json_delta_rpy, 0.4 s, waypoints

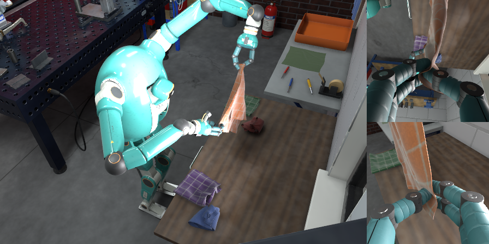R 476 -72 1028, 46 74 -49, 85 -52 2, 0, tips 0 -3 142, 12 5 145, -12 6 145. L 500 115 1247, -6 -49 -87, 100 -2 -5, 0, tips 0 1 142, 12 -4 144, -12 -7 146. Base. Camera 800 -1060 2078, -33 63 -70, 91 42 -4

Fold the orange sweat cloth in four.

{"right": {"position": {"x": 0.2, "y": -22.7, "z": 31.0}, "rotation": {"roll": -10.2, "pitch": 5.3, "yaw": 9.1}, "thumb": {"thumb_x": 0.0, "thumb_y": 15.8, "thumb_z": -9.2}, "index": {"index_x": 0.0, "index_y": -12.4, "index_z": -7.1}, "middle": {"middle_x": 0.0, "middle_y": -14.8, "middle_z": -7.0}}, "left": {"position": {"x": -5.5, "y": 9.8, "z": -9.9}, "rotation": {"roll": -4.2, "pitch": -1.3, "yaw": 0.7}, "thumb": {"thumb_x": 0.0, "thumb_y": -15.0, "thumb_z": -9.5}, "index": {"index_x": 0.0, "index_y": 12.1, "index_z": -6.0}, "middle": {"middle_x": 0.0, "middle_y": 16.3, "middle_z": -8.2}}, "base": {"forward": 0.3, "left": 0.0, "turn_left": 0.0}}
